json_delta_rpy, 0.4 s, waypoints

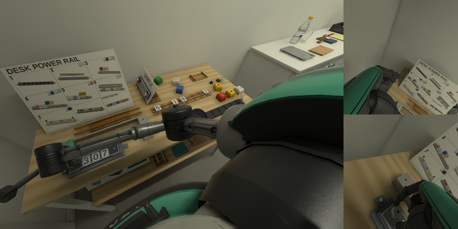R 422 172 40, 1 0 -100, 95 30 1, 12, tips 3 28 125, 27 66 125, 7 45 70, -10 42 62, -22 41 56. L 382 329 486, 34 -75 -57, -79 -55 25, 96, tips 15 12 123, 21 -106 124, 4 -106 125, -13 -107 122, -28 -104 102. Base. Head -34 49. Camera 82 -44 538, 51 -37 -78, -57 -82 2

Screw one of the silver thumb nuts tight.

{"right": {"position": {"x": 0.2, "y": -0.1, "z": 0.1}, "grip": 0.00, "thumb": {"thumb_x": 6.3, "thumb_y": 18.5, "thumb_z": -2.0}, "index": {"index_x": -3.1, "index_y": -18.0, "index_z": -4.0}, "middle": {"middle_x": 0.0, "middle_y": 0.0, "middle_z": -0.8}, "ring": {"ring_x": 0.0, "ring_y": 0.0, "ring_z": -0.8}, "little": {"little_x": 0.7, "little_y": 0.2, "little_z": -0.9}}, "left": {"position": {"x": -0.1, "y": -0.1, "z": 0.1}, "rotation": {"roll": 0.1, "pitch": 0.0, "yaw": 0.1}}, "base": {"forward": 0.1, "left": 0.3, "turn_left": 0.0}}
